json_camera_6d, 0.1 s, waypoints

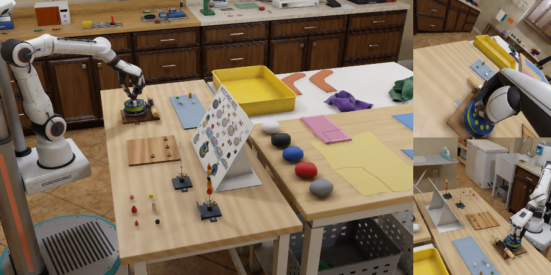R -376 -226 2274, 1 88 48, 91 -21 35, 7, tips 21 52 177, 35 79 178, 8 81 178, -14 61 79, -31 59 72. Base. Camera 999, -2 -88 -48
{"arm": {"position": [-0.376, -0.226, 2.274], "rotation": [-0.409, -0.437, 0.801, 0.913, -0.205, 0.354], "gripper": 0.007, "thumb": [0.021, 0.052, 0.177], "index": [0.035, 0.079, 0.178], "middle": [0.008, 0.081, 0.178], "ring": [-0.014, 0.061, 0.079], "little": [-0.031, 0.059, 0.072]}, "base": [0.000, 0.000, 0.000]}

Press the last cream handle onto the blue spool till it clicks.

{"arm": {"position": [-0.377, -0.223, 2.275], "rotation": [-0.408, -0.430, 0.805, 0.913, -0.209, 0.351], "gripper": 0.000, "thumb": [0.023, 0.065, 0.173], "index": [0.033, 0.071, 0.176], "middle": [0.009, 0.076, 0.176], "ring": [-0.014, 0.062, 0.079], "little": [-0.030, 0.059, 0.073]}, "base": [0.000, 0.000, 0.000]}
